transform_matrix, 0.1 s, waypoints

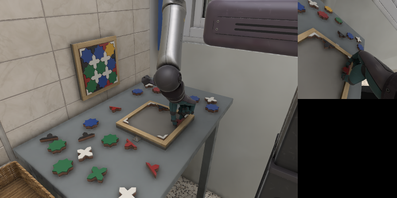R 274 -31 31, 0 0 -100, -2 -100 0, 19, tips 15 23 124, 15 70 125, 7 43 67, -10 41 60, -22 40 54. Base. Camera -7 540 449, 52 -71 -47, -81 -59 -1
matrix: 1.000 -0.020 0.001 0.274 -0.020 -1.000 0.002 -0.031 0.001 -0.002 -1.000 0.031; gripper: 0.019; thumb: 0.015 0.023 0.124; index: 0.015 0.070 0.125; middle: 0.007 0.043 0.067; ring: -0.010 0.041 0.060; little: -0.022 0.040 0.054
base: 0.000 0.000 0.000

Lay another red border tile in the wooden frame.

matrix: 1.000 -0.019 0.003 0.274 -0.019 -1.000 0.000 -0.031 0.003 0.000 -1.000 0.031; index: 0.015 0.071 0.125; middle: 0.006 0.043 0.073; ring: -0.010 0.040 0.064; little: -0.021 0.039 0.056
